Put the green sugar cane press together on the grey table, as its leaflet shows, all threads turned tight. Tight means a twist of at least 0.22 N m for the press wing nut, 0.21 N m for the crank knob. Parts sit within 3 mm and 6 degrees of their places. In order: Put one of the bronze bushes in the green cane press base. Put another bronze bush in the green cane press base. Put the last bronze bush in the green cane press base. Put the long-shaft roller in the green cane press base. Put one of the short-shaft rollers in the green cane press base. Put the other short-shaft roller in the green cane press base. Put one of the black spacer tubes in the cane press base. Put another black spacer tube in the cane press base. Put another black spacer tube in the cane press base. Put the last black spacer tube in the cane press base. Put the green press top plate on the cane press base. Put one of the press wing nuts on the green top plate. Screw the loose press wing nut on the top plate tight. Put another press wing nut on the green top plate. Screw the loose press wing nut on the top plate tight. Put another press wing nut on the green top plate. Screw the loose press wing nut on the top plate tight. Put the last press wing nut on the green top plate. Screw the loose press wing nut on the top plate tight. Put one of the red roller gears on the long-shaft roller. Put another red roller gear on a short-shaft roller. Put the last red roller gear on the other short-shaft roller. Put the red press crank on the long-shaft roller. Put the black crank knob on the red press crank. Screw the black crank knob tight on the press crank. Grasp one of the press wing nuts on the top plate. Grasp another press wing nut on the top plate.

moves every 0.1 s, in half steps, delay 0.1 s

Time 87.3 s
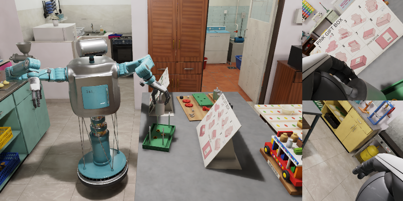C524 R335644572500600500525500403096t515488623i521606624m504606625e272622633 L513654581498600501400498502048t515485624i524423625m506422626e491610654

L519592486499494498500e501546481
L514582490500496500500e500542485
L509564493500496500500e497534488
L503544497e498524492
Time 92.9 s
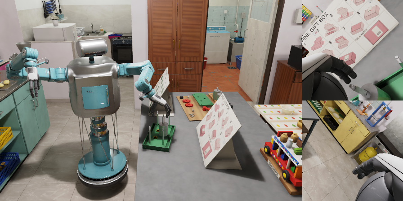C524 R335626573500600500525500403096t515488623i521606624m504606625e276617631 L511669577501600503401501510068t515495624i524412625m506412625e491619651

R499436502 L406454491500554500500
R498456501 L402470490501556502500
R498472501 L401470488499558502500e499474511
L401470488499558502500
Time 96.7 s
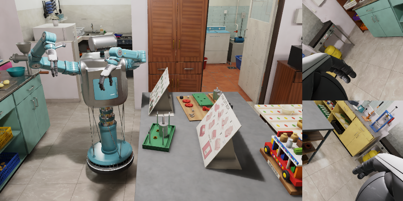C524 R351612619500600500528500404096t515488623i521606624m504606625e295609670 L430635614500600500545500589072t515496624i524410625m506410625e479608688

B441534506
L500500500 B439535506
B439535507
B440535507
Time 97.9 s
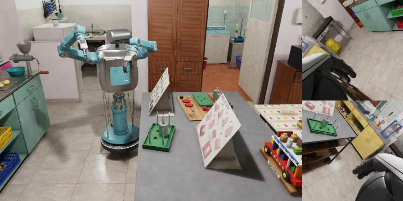C524 R378612703500600500534500406096t515488623i521606624m504606625e319609751 L457635702500600500540500592072t515496624i524410625m506410625e502608780

B466520504
B471517503
B477514502
B483510502
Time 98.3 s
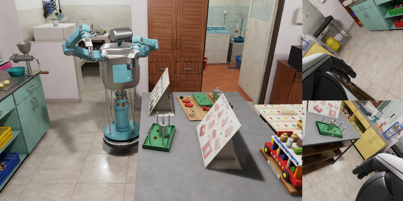C524 R383612719500600500535500406096t515488623i521606624m504606625e324609768 L462635719500600500539500592072t515496624i524410625m506410625e506608799

B489506501
B494503501
B499503500
B503506500
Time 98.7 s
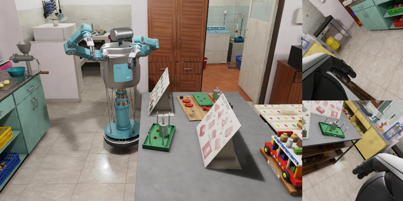C524 R384612723500600500535500406096t515488623i521606624m504606625e325609774 L463635724500600500539500592072t515496624i524410625m506410625e507608805

B507511501
B510517502
B512523502
B515528502
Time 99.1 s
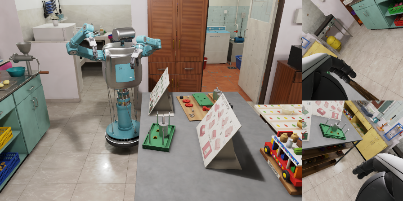C524 R391612722500600500535500406096t515488623i521606624m504606625e331609773 L470635723500600500538500592072t515496624i524410625m506410625e513608804

B518533502
B521538502
B523542503
B525545503
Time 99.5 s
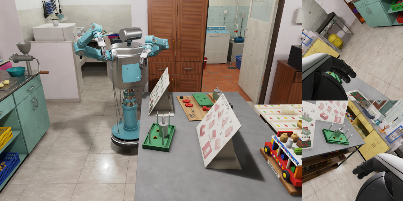C524 R409612719500600500536500407096t515488623i521606624m504606625e348609770 L488635720500600500538500593072t515496624i524410625m506410625e530608803

B527549503
B529553504
B531555504
B532557504
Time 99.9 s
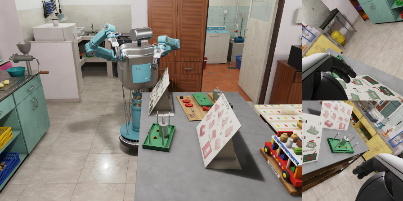C524 R437612715500600500537500407096t515488623i521606624m504606625e373609766 L516635718500600500537500593072t515496624i524410625m506410625e555608800

B533559504
B533561504
B534562505
B534562505
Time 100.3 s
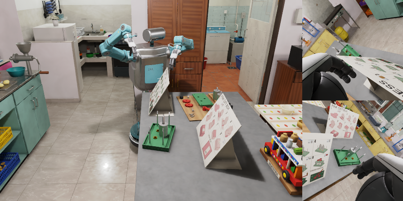C524 R469612711500600500538500408096t515488623i521606624m504606625e405609760 L548635714500600500536500593072t515496624i524410625m506410625e586608798

B534561504
B534561504
B533560504
B532558504
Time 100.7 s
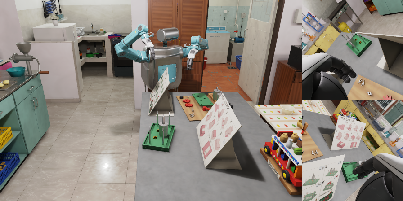C524 R503612707500600500539500408096t515488623i521606624m504606625e438609756 L581635711500600500534500594072t515496624i524410625m506410625e618608795

B530555504
B529552504
B528549503
B526546503
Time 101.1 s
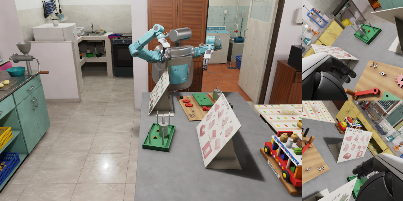C524 R532612704500600500540500409096t515488623i521606624m504606625e467609752 L611635709500600500533500594072t515496624i524410625m506410625e647608794

B523542503
B520538503
B518533502
B516528502
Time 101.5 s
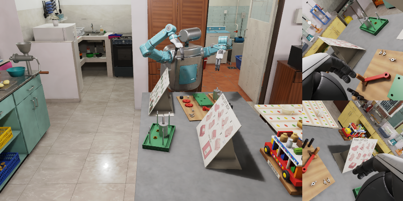C524 R555612702500600500541500409096t515488623i521606624m504606625e490609749 L633635708500600500532500595072t515496624i524410625m506410625e670608793

B513523502
B510518501
B507512501
B503506501
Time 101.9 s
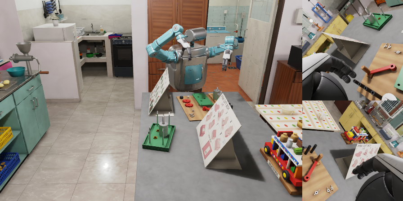C524 R566612701500600500542500409096t515488623i521606624m504606625e503609747 L645635707500600500532500595072t515496624i524410625m506410625e682608792

hold
hold
hold
hold
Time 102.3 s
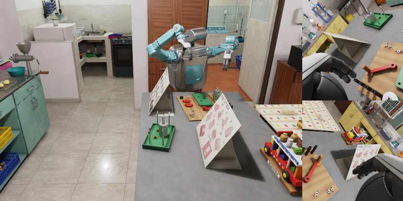C524 R567612701500600500542500409096t515488623i521606624m504606625e505609747 L646635708500600500532500595072t515496624i524410625m506410625e684608792

hold
hold
hold
L497516497
L496536493500502500500
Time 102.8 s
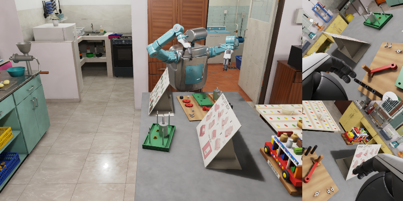C524 R567612701500600500542500409096t515488623i521606624m504606625e505609747 L646635707500600500532500595072t515496624i524410625m506410625e684608792

L495556489500504500500
L492572486500504500500
L489590482500504500500
L486600481501506502500e500544484
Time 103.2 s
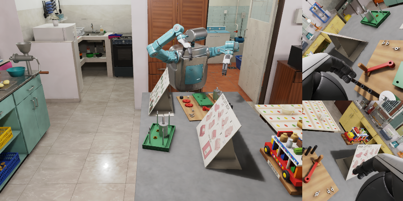C524 R567612701500600500542500409096t515488623i521606624m504606625e505609747 L645647705500600500534500594072t515496624i524410625m506410625e686614790

L486602481501506502500e495546483
L486598481500506500500
L489584484
L492566488500504500500
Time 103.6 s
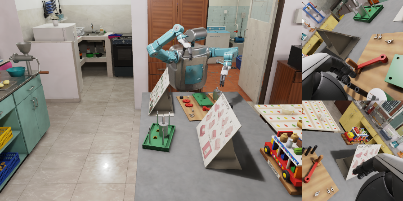C524 R567612701500600500542500409096t515488623i521606624m504606625e505609747 L642668701500600500538500593072t515496624i524410625m506410625e685625787

L493546491
L495528495
L497512497
hold
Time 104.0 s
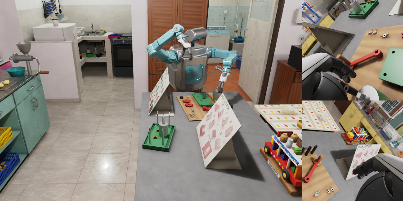C524 R567612701500600500542500409096t515488623i521606624m504606625e505609747 L640679699500600501540500592072t515496624i524410625m506410625e683631785

hold
hold
L502518499
L502536499
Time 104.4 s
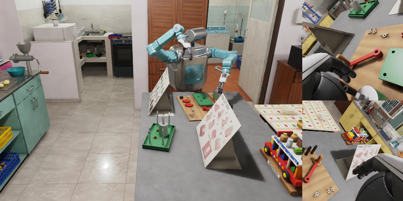C524 R567612701500600500542500409096t515488623i521606624m504606625e505609747 L640680699500600500539500592072t515496624i524410625m506410625e683632785

L502540499
L500534500
L500526500
L500516500
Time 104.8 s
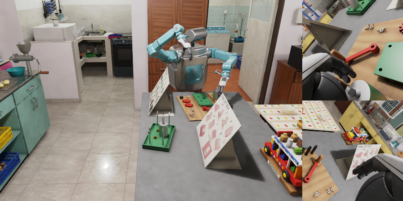C524 R567612701500600500542500409096t515488623i521606624m504606625e505609747 L640688699500600501539500592072t515496624i524410625m506410625e683636785

L500508500
L500504500
L500502500
Lt501495500i500505500m500505500
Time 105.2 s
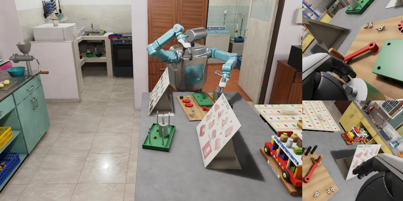C524 R567612701500600500542500409096t515488623i521606624m504606625e505609747 L640690699500600500539500592072t515496624i524410625m506410625e683637785

hold
Lm500505500
Lt500495500i500505500m500505500
Li500505500m500505500
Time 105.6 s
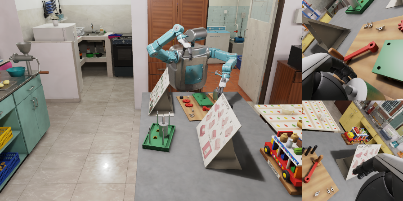C524 R567612701500600500542500409096t515488623i521606624m504606625e505609747 L640690699500600500539500592062t515492624i524415625m506415625e683637785

Lt500496500i500505500m500505500
Lt500496500i500505500m500505500
Lt500496500i500505500m500505500
Lt500501500i500505500m500505500
Lt500494500i499503500m500502500
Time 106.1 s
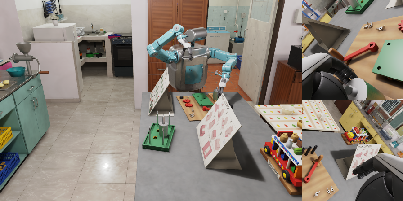C524 R567612701500600500542500409096t515488623i521606624m504606625e505609747 L640690699500600500539500592051t515488624i524422626m506421625e683637785

Lt501481498i499508499m500508498
Lt502468493i498513497m500513496
L500498500t502467492i499516497m500515496
L500492500t503466491i498518496m500517495
L500484500e500484500
L500472500
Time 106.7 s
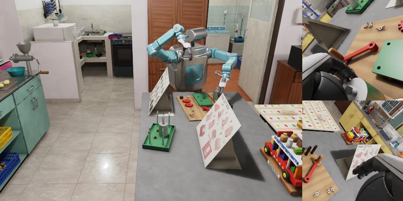C524 R567613701500600500542500409096t515488623i521606624m504606625e505609747 L640690699500600501539499592048t515485625i524423625m507422625e683637785

L500460500t502467491
L500456500
L500456500
L500464500
